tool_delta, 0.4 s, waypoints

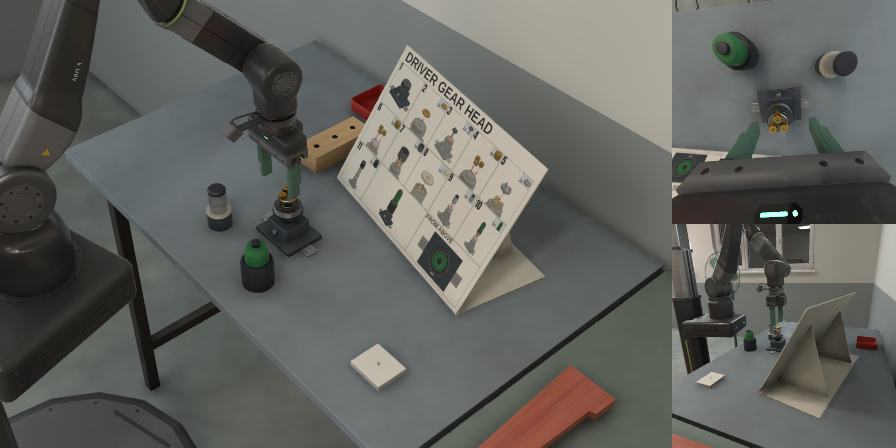R -100 1111 1342, 1 100 0, -64 0 77, 70. Base. Camera 2022, 0 67 74, 100 0 0

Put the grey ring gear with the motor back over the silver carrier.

R573595518500500503500 B500500500
